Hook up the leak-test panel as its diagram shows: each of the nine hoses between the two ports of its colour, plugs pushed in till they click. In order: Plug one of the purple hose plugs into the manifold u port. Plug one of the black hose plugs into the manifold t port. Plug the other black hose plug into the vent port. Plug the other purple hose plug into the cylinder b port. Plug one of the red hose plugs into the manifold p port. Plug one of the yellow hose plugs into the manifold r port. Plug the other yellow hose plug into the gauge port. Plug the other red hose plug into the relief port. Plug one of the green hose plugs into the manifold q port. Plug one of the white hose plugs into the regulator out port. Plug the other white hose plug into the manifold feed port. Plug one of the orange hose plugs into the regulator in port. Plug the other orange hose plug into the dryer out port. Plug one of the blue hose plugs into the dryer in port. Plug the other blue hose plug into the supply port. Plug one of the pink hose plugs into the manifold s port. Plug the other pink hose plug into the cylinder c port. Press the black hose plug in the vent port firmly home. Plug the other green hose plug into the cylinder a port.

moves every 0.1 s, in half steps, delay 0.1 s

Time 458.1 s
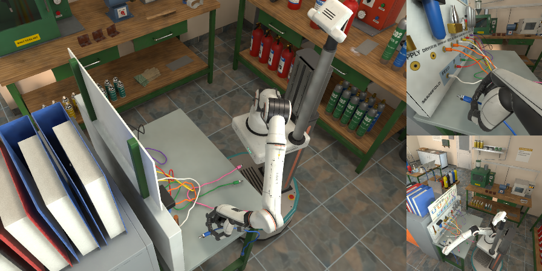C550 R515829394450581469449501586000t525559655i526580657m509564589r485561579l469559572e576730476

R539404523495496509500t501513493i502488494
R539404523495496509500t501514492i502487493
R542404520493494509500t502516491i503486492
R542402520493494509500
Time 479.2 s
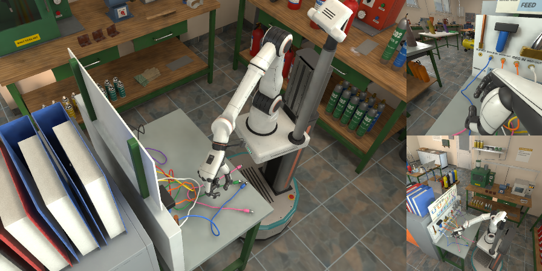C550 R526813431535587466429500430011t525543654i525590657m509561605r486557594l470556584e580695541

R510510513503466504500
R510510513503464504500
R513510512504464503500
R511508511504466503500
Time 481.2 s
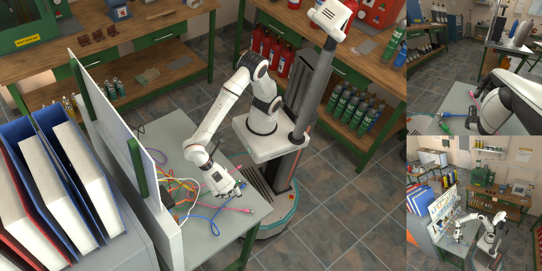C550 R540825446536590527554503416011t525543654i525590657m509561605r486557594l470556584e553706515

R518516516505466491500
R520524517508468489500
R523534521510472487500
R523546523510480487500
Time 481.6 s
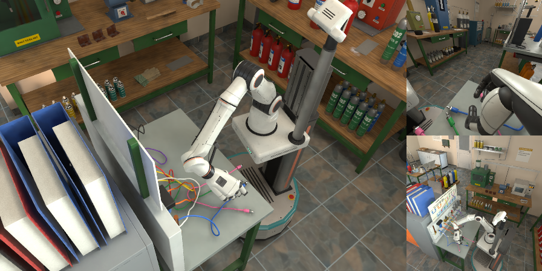C550 R544829450534586538574501432011t525543654i525590657m509561605r486557594l470556584e549712507

R519556521505490493500
R514556518
R512550514
R507534509
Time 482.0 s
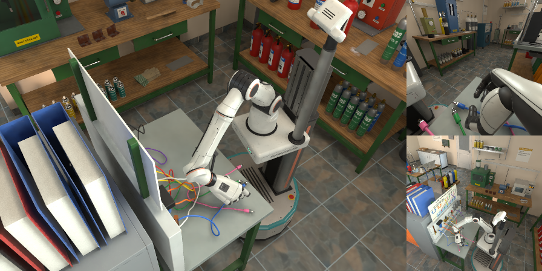C550 R548841454535582544578500438011t525543654i525590657m509561605r486557594l470556584e545719500

hold
R502500502
hold
hold
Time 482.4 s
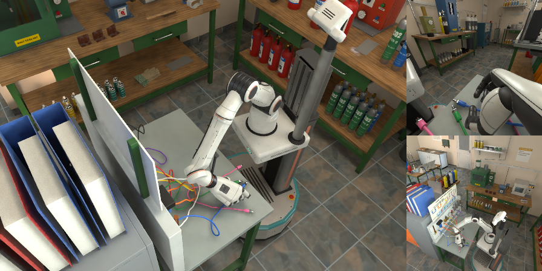C550 R548845455535583544578500438011t525543654i525590657m509561605r486557594l470556584e544720499

hold
R508506513500498500500t500505500i501495500
R517516522500496500500
R518522520
R512522516500498500500t500501499i500497498
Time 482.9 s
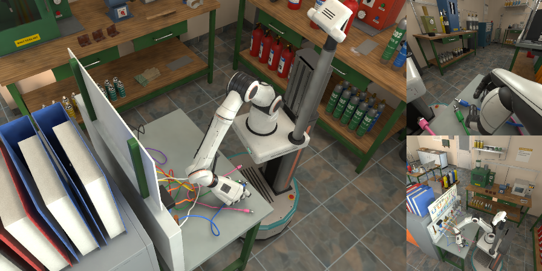C550 R550846457534583544579500439006t525547654i525587657m509561605r486557594l470556584e544720499

R507518511t500506497i501492496m500500497r500500497l500500497
R503516506t500497500i500499500m500500501r500500501l500499500
R503516504t500503499i500495499m500500499r500500499l500500499
R503514504t500498502i499504502m500501502r500500502l500500502
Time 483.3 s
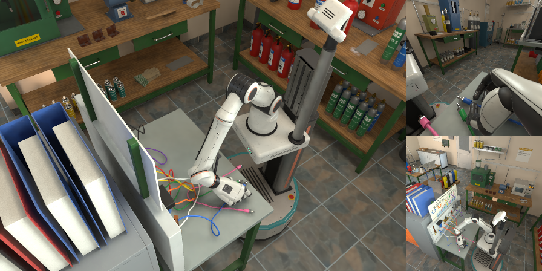C550 R552851459534583545580500440000t525551653i526581655m509561603r486557592l470556583e543721498

R502508502
R500502502
hold
hold
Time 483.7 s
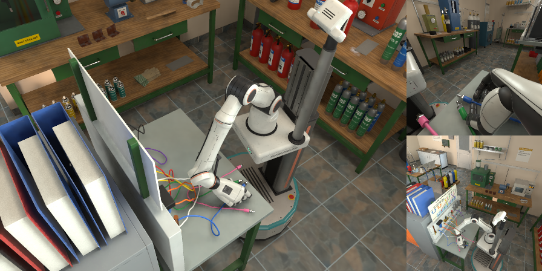C550 R552853459534582545580500440003t525549654i525585656m509562605r486557594l469556585e543723497

Rt499502500i500498500
Rt499506500i500495500
hold
Rt500504500i501495500
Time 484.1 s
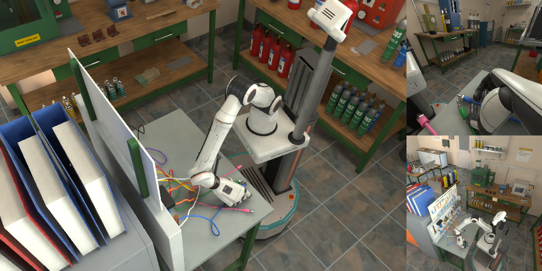C550 R552853459534583545580500440001t524551655i525583657m509562605r486557594l469556585e543722497

Rt500503500i501495500
Rt500503500i501495500
Rt500504500i500500499
Rt500505499
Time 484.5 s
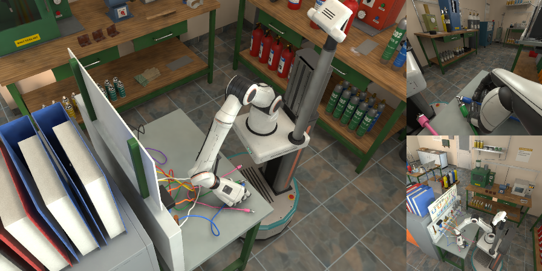C550 R552853459534583545580500440000t525555655i526578658m509562605r486557594l469556585e543722497

Rt500505499
Rt500505500
hold
Rt500501499i500498499
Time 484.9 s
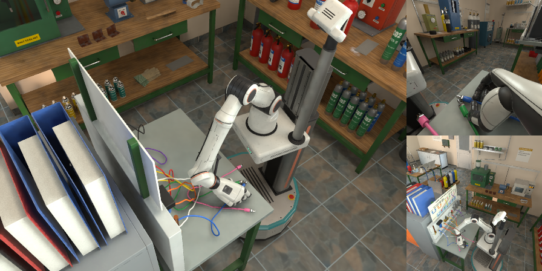C550 R552853459534583545580500440000t525558655i526581657m509562605r486557594l469556585e543722497

Rt501506496i501491496m500500497r500500497l501500498
Rt501511493i502486493m500499495r500500496l501501496
Rt502515492i503485492r500500496
Rt501511494i502489494m500500495r500500496l501501496
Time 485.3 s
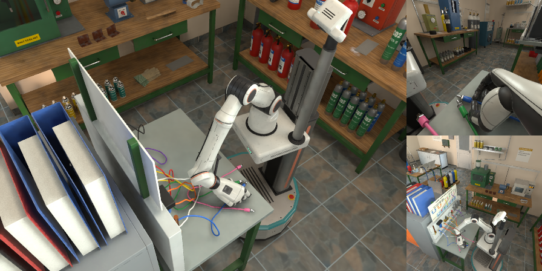C550 R552853459534583545580500440000t525559654i526579657m509562602r486557592l470556583e543722497

Rt501507497i501494497m500500495r500500496l501501497
Rt501506497r500500496l501501497
Rm500500496r500501496l500501497
Rm500500496r500501496l500500497
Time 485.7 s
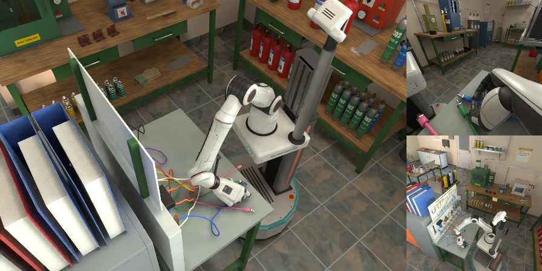C550 R552853459534583545580500440000t525559654i526579657m509562597r486557587l470557578e543722497

Rm500500496r500501496l500501497
Rm500501496r499501496l500501497
hold
R502496502m500502498r499502498l500501498
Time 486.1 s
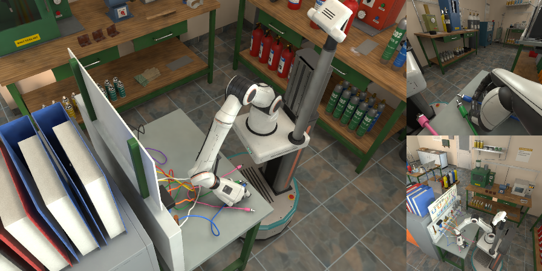C550 R552853459534583545580500440000t525559654i526579657m509562592r486558582l470559574e543722497

R502486502
R502472502m500501499r500502499
R502464502r500502499
R502466502
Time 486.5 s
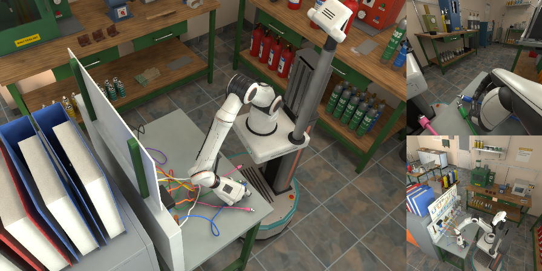C550 R552851460534583545580500440000t525559655i526579657m509564589r486560580l469560572e544721498

R500478502
hold
hold
hold
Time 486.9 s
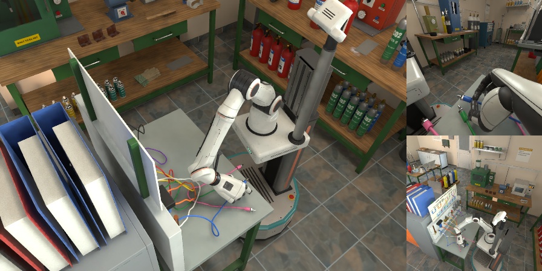C550 R552846460534583545580500440000t525559655i526579657m509564589r486561579l469560572e545718500

hold
hold
hold
hold
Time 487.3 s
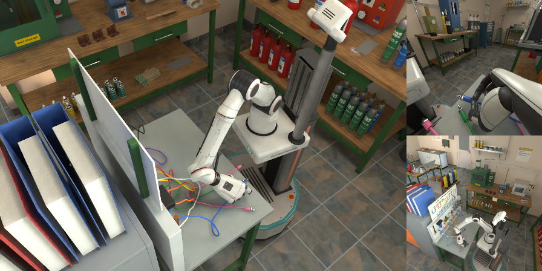C550 R552846460534583545580500440000t525559655i526579657m509564589r486561579l469560572e545718500

hold
hold
hold
hold
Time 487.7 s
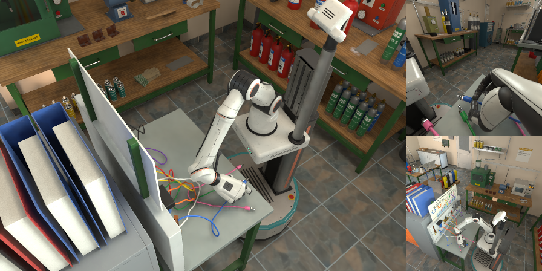C550 R552846460534583545580500440000t525559655i526579657m509564589r486561579l469560572e545718500

hold
hold
hold
hold
